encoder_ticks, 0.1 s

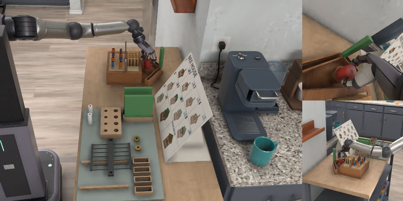R joints 55 40 -93 61 104 -68 36, 159 -734 904, -1 2 -100, -67 -74 -1, 42, tips 13 12 105, 20 66 105, 6 67 105, -8 36 47. Torso joints 798. Base. Camera -1289 -403 1897, 74 -19 -65, -19 -98 6
2673,2502,995,2746,3232,1269,2462,42,13,12,105,20,66,105,6,67,105,-8,36,47,798,0,0,2048

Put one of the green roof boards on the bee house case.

2673,2502,995,2746,3232,1269,2462,46,13,9,105,20,69,105,6,69,105,-8,35,51,798,0,0,2048
